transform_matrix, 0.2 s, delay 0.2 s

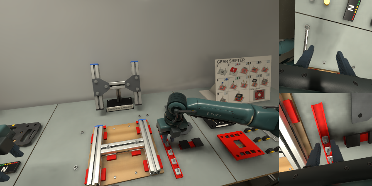R 396 -199 903, 0 0 -100, 0 -100 0, 26. L 349 336 993, 0 0 -100, 100 0 0, 58. Base. Camera 115 -16 1382, 79 -15 -59, -18 -98 0
right matrix: 1.000 0.001 0.000 0.396 0.001 -1.000 0.000 -0.199 0.000 0.000 -1.000 0.903; gripper: 0.026
left matrix: 0.001 1.000 0.001 0.349 1.000 -0.001 0.002 0.336 0.002 0.001 -1.000 0.993; gripper: 0.058
base: 0.000 0.000 0.000

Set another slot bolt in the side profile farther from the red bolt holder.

right matrix: 1.000 0.001 0.000 0.396 0.001 -1.000 0.000 -0.199 0.000 0.000 -1.000 0.882
left matrix: 0.001 1.000 0.001 0.349 1.000 -0.001 0.002 0.335 0.002 0.001 -1.000 0.993
